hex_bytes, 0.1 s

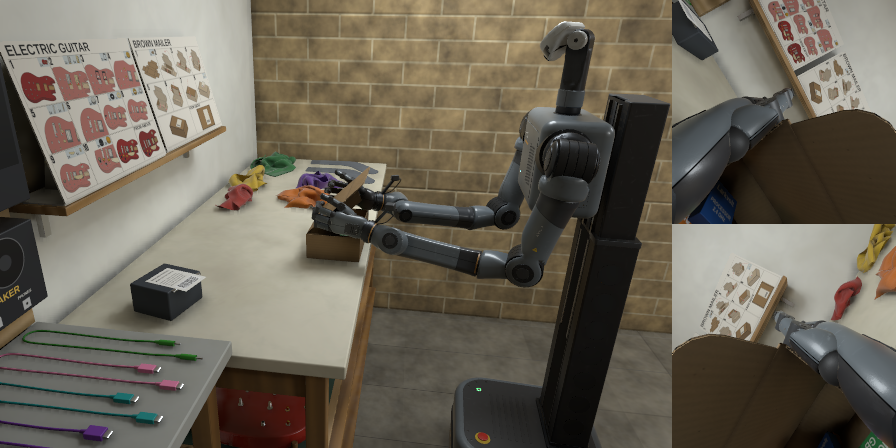R 11 471 1484, -66 -23 -71, -73 -2 68, 0, tips 67 95 79, 27 81 105, 6 85 111, -16 79 106. L -7 471 1365, -40 -24 88, 91 3 42, 0, tips 66 -95 80, 27 -81 105, 6 -85 111, -16 -79 105. Base. Camera 1465, 1 37 93, 100 -2 0

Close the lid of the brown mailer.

8068167EC8367A8859FFF8008008008008008008008008008008008007FB7F57DE7E779479CFFF800800800800800800800800800800800800800800800
